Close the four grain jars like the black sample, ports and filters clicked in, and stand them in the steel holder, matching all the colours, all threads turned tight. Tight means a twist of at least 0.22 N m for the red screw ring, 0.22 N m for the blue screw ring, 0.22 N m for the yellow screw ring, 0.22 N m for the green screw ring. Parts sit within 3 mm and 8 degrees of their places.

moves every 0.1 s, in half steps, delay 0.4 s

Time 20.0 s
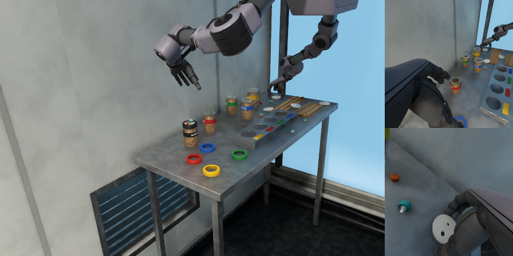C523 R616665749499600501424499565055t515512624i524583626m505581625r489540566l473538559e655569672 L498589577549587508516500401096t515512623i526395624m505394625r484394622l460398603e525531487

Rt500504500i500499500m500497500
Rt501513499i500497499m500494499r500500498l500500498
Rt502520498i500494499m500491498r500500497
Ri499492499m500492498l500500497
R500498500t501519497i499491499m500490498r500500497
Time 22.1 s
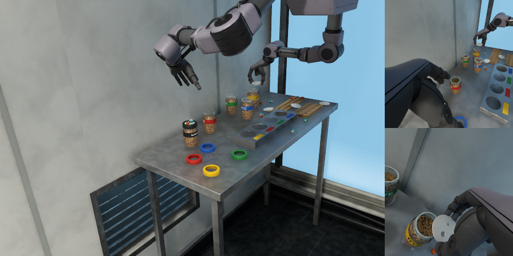C523 R578631717499600501424499565050t514514624i523578625m505578625r488543556l472540551e649579639 L498589577549587508516500401096t515512623i526395624m505394625r484394622l460398603e525531487

hold
hold
hold
R501500501501502501500
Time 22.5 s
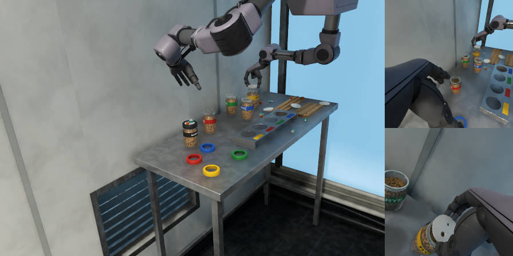C523 R575635715499600501424499565050t514514624i523578625m505578625r488543556l472540550e646579637 L498589577549587508516500401096t515512623i526395624m505394625r484394622l460398603e525531487

R501504501
R500506500501500499500
R499506501501500499500
R499506501
R501510501
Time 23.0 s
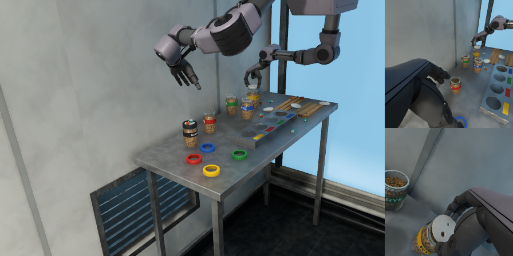C523 R575635715498600501424498566050t514514624i523578625m505578625r488543556l472540550e646579637 L498589577549587508516500401096t515512623i526395624m505394625r484394622l460398603e525531487

R500510500
R500510500
R500512500
R500512500
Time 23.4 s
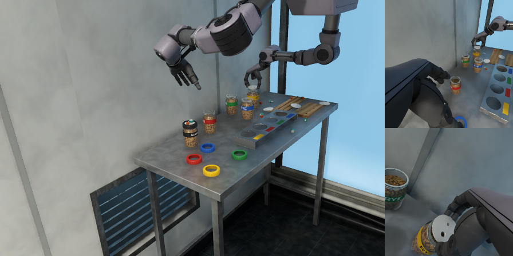C523 R575636715499600502425498566050t514514624i523578625m505578625r488543556l472540550e646579637 L498589577549587508516500401096t515512623i526395624m505394625r484394622l460398603e525531487

R500510500
R500506500
hold
R501500499
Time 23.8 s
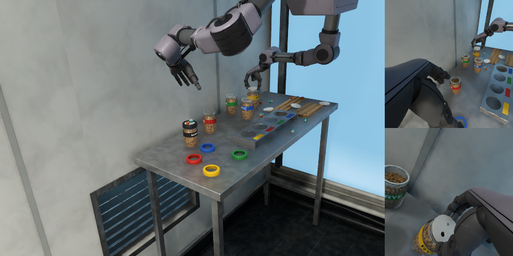C523 R575639715499600502425498566050t514514624i523578625m505578625r488543556l472540550e645579637 L498589577549587508516500401096t515512623i526395624m505394625r484394622l460398603e525531487

hold
hold
hold
hold
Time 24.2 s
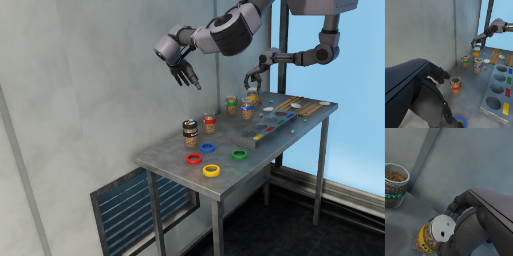C523 R575639715499600502425498566049t515514624i523578625m505578625r488543556l472540550e645579637 L497589577549587508516500401096t515512623i526395624m505394625r484394622l460398603e525531487

Rt502518498
Rt501509499i500495499m500495499
Rt499500500i500499500m500499500
Rt500499500i500501500m500501500
hold
Rt501500500i500501500m500501500
Rt500499500i500501500m500501500
Rt500495500i500505500m500505500
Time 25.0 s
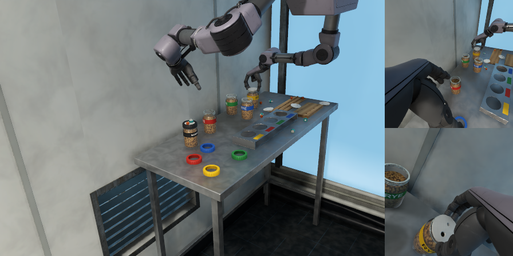C523 R575639715499600502425498566052t514512624i523579625m505579626r488543556l472540550e645579637 L498589577549587508516500401096t515512623i526395624m505394625r484394622l460398603e525531487

Rt500494500i501507500m500508500r500498505l500499504
Rt500496500m500506500r500499505
Rt500499500i500502500r500500506l500499504
Rr500499505l500499504
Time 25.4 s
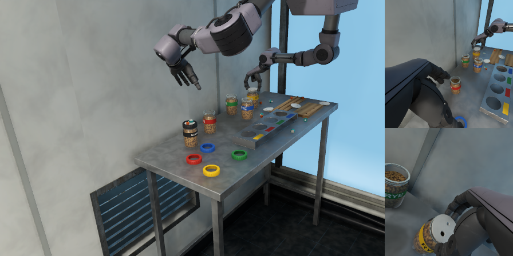C523 R575639715499600502425498566056t515510624i524582625m505581626r488543556l472540550e645579637 L498589577549587508516500401096t515512623i526395624m505394625r484394622l460398603e525531487

R500496500t500498500i500502500m500502500r500499505l500499504
R500488500l500499504
R503474500500498500500m500502500r500499502
R504462499501494499500l500499501
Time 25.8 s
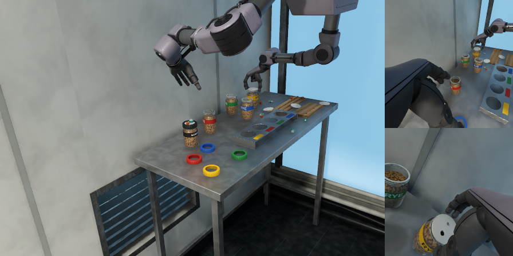C523 R575639715499600502425498566065t515507624i524587625m505587626r488542562l473539555e645579637 L498589577549587508516500401096t515512623i526395624m505394625r484394622l460398603e525531487

R521462496501486499500
R548470490501476499500
R578486484504464499500
R601502476507452499500
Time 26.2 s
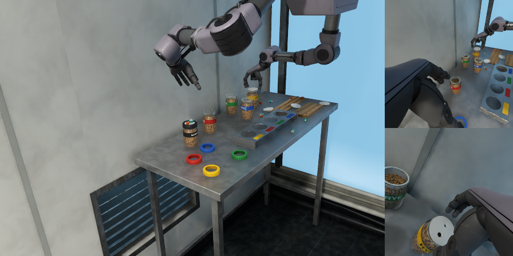C523 R576635715499600502423498564069t515505624i524589625m505589626r489540566l473538559e646579637 L498589577549587508516500401096t515512623i526395624m505394625r484394622l460398603e525531487

R615516474507442499500
R618526474508438500500
R617532475508434503500
R617538475508434503500
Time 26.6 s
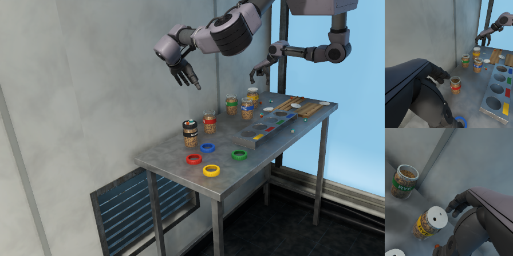C523 R590631712500600506410497543069t515505624i524589625m505589626r489540566l473537559e667577640 L497589577549587508516500401096t515512623i526395624m505394625r484394622l460398603e525531487

R614544478506436503500
R612552479506438503500
R591556486506448503500
R570562492504458504500
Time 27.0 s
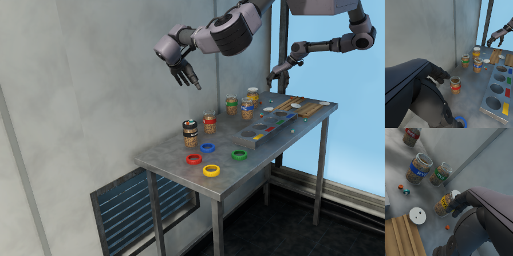C523 R614637706495599512400495498069t515505624i524589625m505589626r489540566l473537559e695562650 L498589577549587508516500401096t515512623i526395624m505394625r484394622l460398603e525531487

R541556497501470504500
R517544501501480501500
R503530503500488500500
R500518503500494500500
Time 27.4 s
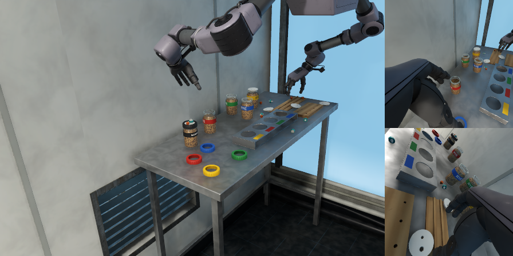C523 R633649703488598513409494460069t515505624i524589625m505589626r489540566l473537559e701554659 L498589577549587508516500401096t515512623i526395624m505394625r484394622l460398603e525531487

hold
hold
hold
hold
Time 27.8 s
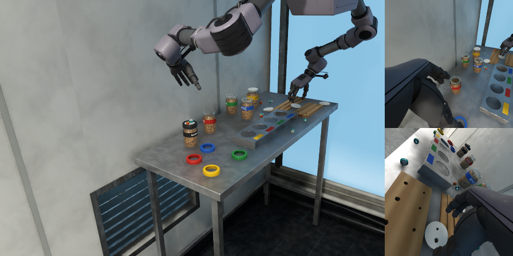C523 R635656703485598512414493450069t515505624i524589625m505589626r489540566l473537559e696559660 L497589577549587508516500401096t515512623i526395624m505394625r484394622l460398603e525531487

R500504500
R499508501
R497510500
R497508500
R500508500
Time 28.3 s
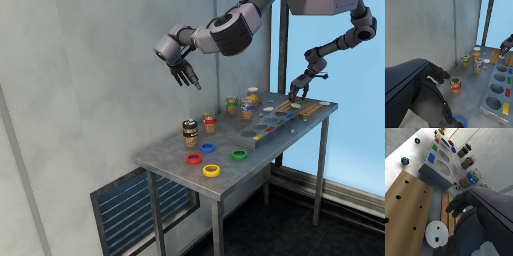C523 R635656703485598512414493450069t515505624i524589625m505589626r489540566l473537559e695559659 L498589577549587508516500401096t515512623i526395624m505394625r484394622l460398603e525531487

R500510503
R499510501
R499510501
R499510501
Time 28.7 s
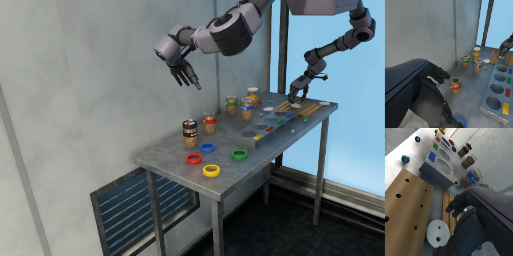C523 R635658703485598512413493450069t515505624i524589625m505589626r489540566l473537559e694560659 L498589577549587508516500401096t515512623i526395624m505394625r484394622l460398603e525531487

R499510501
R499510501
R499512501
R499512501
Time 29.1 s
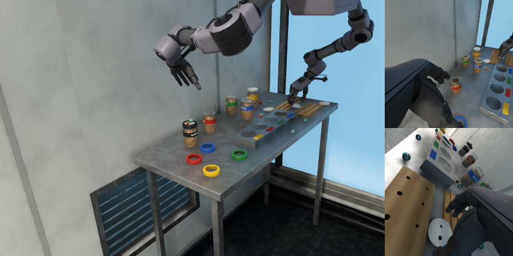C523 R635660704485598512414493450069t515505624i524589625m505589626r489540566l473537559e691562659 L498589577549587508516500401096t515512623i526395624m505394625r484394622l460398603e525531487

R499512501
R499510501
R499512501
hold
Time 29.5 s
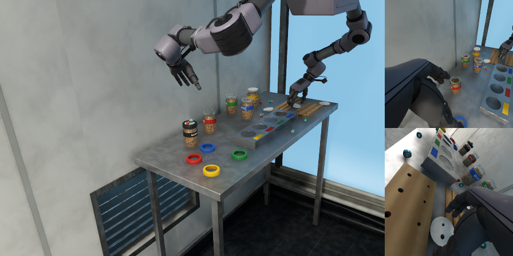C523 R634662704485598512413493450069t515505624i524589625m505589626r489540566l473537559e689563659 L498589577549587508516500401096t515512623i526395624m505394625r484394622l460398603e525531487

hold
hold
hold
Rt500502500i500499500m500499500
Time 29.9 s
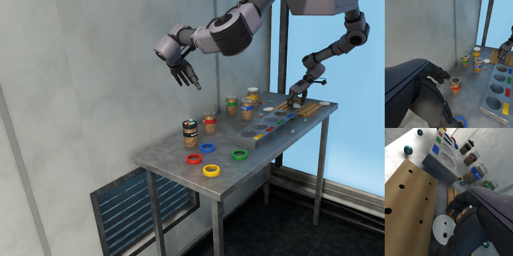C523 R634665704485598512413493450069t515505624i524589625m505589626r489540566l473537559e687564659 L498589577549587508516500401096t515512623i526395624m505394625r484394622l460398603e525531487

Rt500506500i500495500m500495500
hold
Rt500505500i500495500m500495500
Rt500505500i500495500m500495500
Ri500495500m500495500
Rt500504500i500495500m500495500
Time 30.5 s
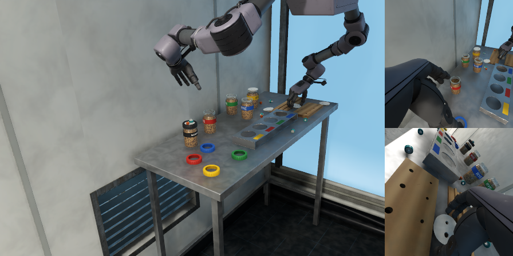C523 R634665704485598512413493450062t515509624i524585625m505585626r489540566l473537559e687564659 L498589577549587508516500401096t515512623i526395624m505394625r484394622l460398603e525531487

Rt500499500i500495500m500495500
Rt500503500i500499500m500498499
Rt501511499i500497500m500496499r500501498l500500499
Rt502519498i500495499m500495498r500500497l500500497
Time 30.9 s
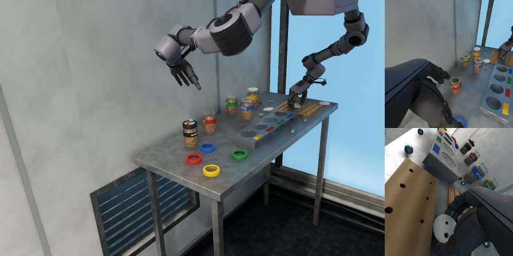C523 R634665704485598512413493450053t515512624i524580625m505580626r489540566l473537559e687564659 L498589577549587508516500401096t515512623i526395624m505394625r484394622l460398603e525531487

Rt501519497i499493499m500493498r500500497
Rt501518498i499490499m500490498r500500497
Rr500500497l500500498
Rr500500497l500500498
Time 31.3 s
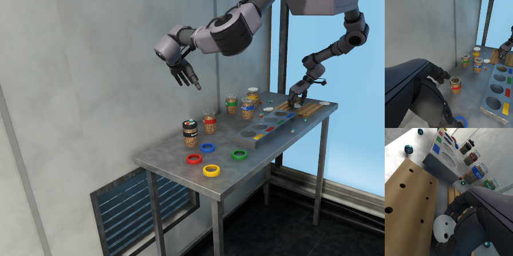C523 R634665704485598512413493450051t515514624i523579626m505579625r489540565l473537558e687564659 L498589577549587508516500401096t515512623i526395624m505394625r484394622l460398603e525531487

R500490500r500500497l500500498
R501480499t502519497m500491498r500501497l500501498
R503468494
R496460490499498499500
R470452479r500501498l500501498
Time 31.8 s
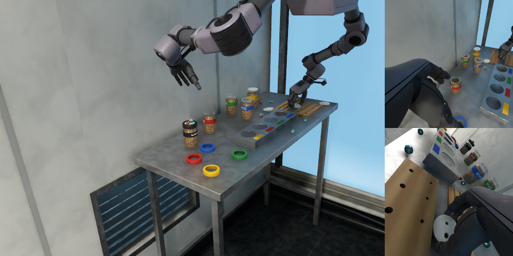C523 R634664704485598512413493450050t514514624i523578625m505579625r489540560l473537555e687564659 L498589577549587508516500401096t515512623i526395624m505394625r484394622l460398603e525531487

R437446468497496497500
R411450458496496496500
R397456454496494496500r500501499l500501499
R387460455496494496500
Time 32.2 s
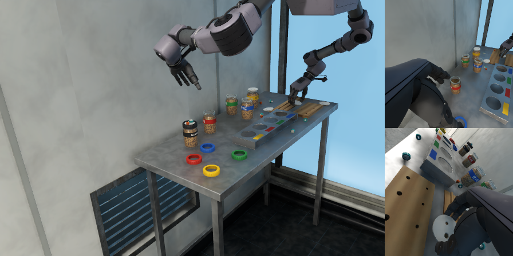C523 R634657703486598511414494450050t515514624i523579626m505579625r488541558l473538553e694560658 L498589577549587508516500401096t515512623i526395624m505394625r484394622l460398603e525531487

R384462458496494496500
R381464467495494494500
R382466476495494494500
R376464488495492494500
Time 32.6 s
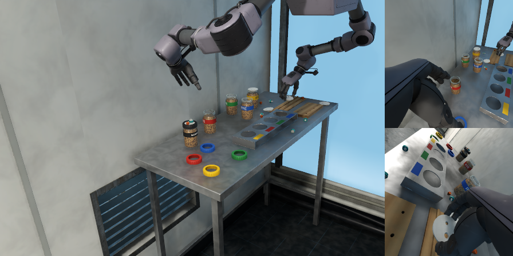C523 R615647694489599509416495447050t515514624i523579626m505579625r488542556l472540551e686568650 L498589577549587508516500401096t515512623i526395624m505394625r484394622l460398603e525531487

R377464498496492493500
R374464509496494493500
R375466516497494494500
R382470520497494494500
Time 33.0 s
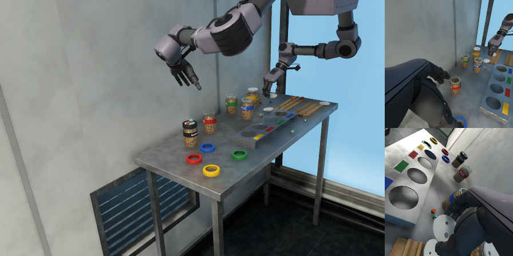C523 R590639687492600505418496443050t515514624i523579626m505579625r488543556l472540551e662577643 L498589577549587508516500401096t515512623i526395624m505394625r484394622l460398603e525531487

R385476523497494494500
R397490522497494497500
R419508519497496497500
R450524511
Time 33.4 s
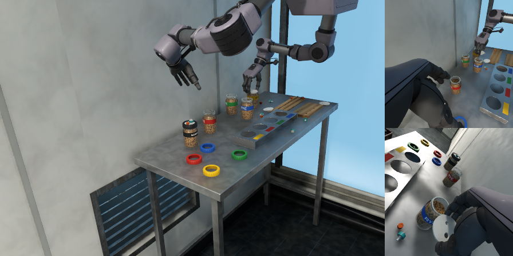C523 R564632689497600502421499439050t515514624i523579626m505579625r488543556l472540551e632577647 L498589577549587508516500401096t515512623i526395624m505394625r484394622l460398603e525531487

R474528505
R494522500
R500510500
hold
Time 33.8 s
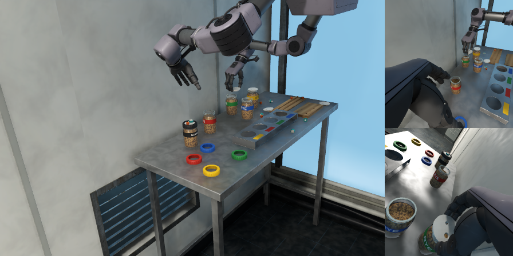C523 R544632693500600499423500436050t515514624i523579626m505579625r488543556l472540551e613569654 L498589577549587508516500401096t515512623i526395624m505394625r484394622l460398603e525531487

R501502501
hold
R500500500
R500500500
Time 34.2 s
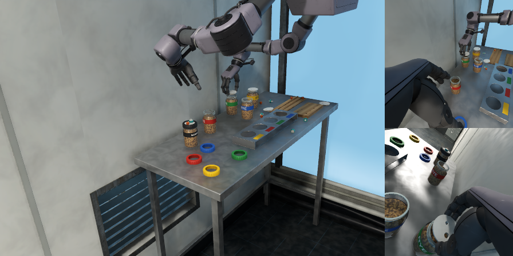C523 R543635694500600499423500437050t515514624i523579626m505579625r488543556l472540551e612568655 L498589577549587508516500401096t515512623i526395624m505394625r484394622l460398603e525531487

R500504500499500499500
R500510500497500497500
R500512500
R500510500
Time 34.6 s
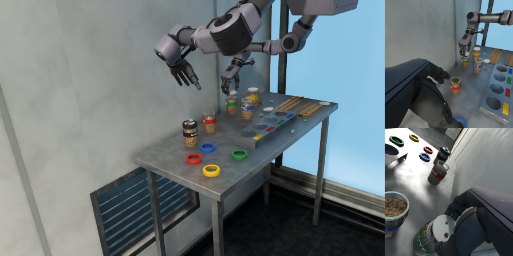C523 R543635694500600499423500437050t515514624i523579626m505579625r488543556l472540551e612568655 L498589577549587508516500401096t515512623i526395624m505394625r484394622l460398603e525531487

R501512499
R500512500
R500512500
R500510500
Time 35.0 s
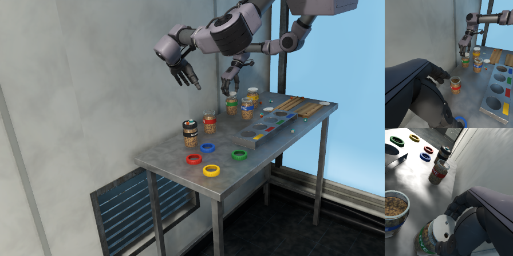C523 R543637694501600498423500437050t515514624i523579626m505579625r488543556l472540551e611568656 L498589577549587508516500401096t515512623i526395624m505394625r484394622l460398603e525531487

hold
R500500500
hold
hold
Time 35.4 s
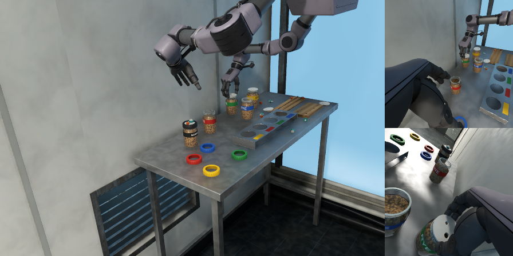C523 R543640694501600498423500437050t515514624i523578626m505579625r488543556l472540551e611567657 L498589577549587508516500401096t515512623i526395624m505394625r484394622l460398603e525531487

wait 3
R500500500t500515498i500493499m500494499
R500500500500498500500t500506500i500497500m500498500
Rt500499500i500501500m500501500
R500500500
Ri500501500m500501500
Rt500499500i500501500m500501500
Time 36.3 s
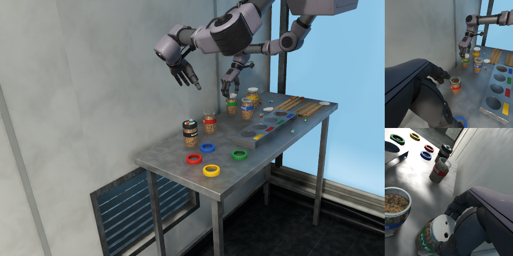C523 R543640694501600498423500437050t515514624i523579626m505579625r488543556l472540551e611567657 L498589577549587508516500401096t515512623i526395624m505394625r484394622l460398603e525531487

Rt500498500i500503500m500503500
Rt500494500i501506500m500506500r500499502l500499502
Rt500495500r500499505l500499504
Rt500497500r500499505l500499504
R500498500m500502500r500499505l500499505
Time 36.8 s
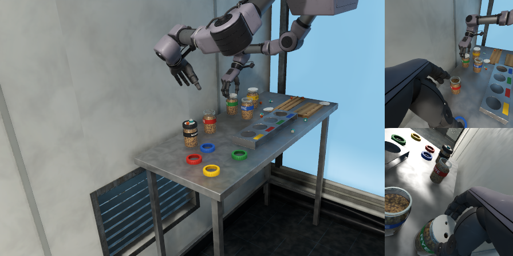C523 R543640694501600498423500436054t515511624i524580626m505581625r488543556l472540551e610567657 L498589577549587508516500401096t515512623i526395624m505394625r484394622l460398603e525531487

R500492500t500498500i500503500m500503500r500499505l500499504
R503482500m500503500r500499505l500499504
R508468500500504500500
R520458503500506500500i500501500
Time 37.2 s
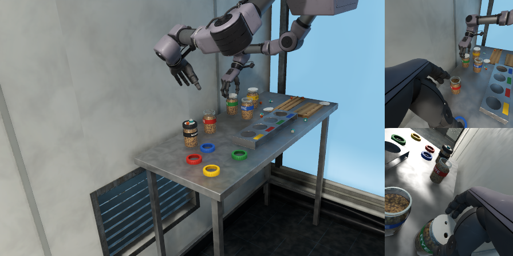C523 R543640694501600498423500436065t515506624i524586626m505586625r488541560l473539555e610567657 L498589577549587508516500401096t515512623i526395624m505394625r484394622l460398603e525531487

R552464506500512500500
R585478511500520500500
R614500514500526500500
R624512515499530501500
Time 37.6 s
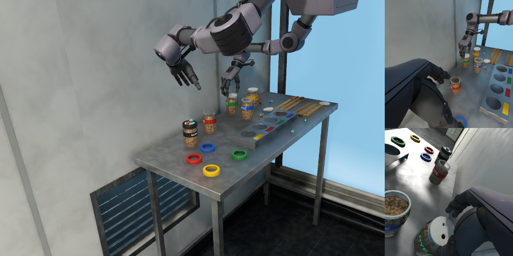C523 R544634694501600498422500437069t515505625i524589626m505589625r489540566l473538559e614569655 L498589577549587508516500401096t515512623i526395624m505394625r484394622l460398603e525531487

R630522515499532501500
R633528516500534500500
R627530515500534500500
R624528515500536500500
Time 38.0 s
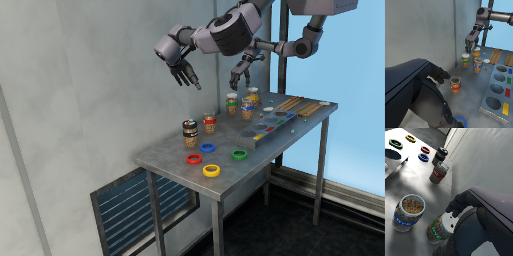C523 R562631696501600499414500450069t515505625i524589626m505589625r489540566l473538559e637577651 L498589577549587508516500401096t515512623i526395624m505394625r484394622l460398603e525531487

R630530515500538500500
R630530515501538501500
R624530515501538501500
R624530515501538501500
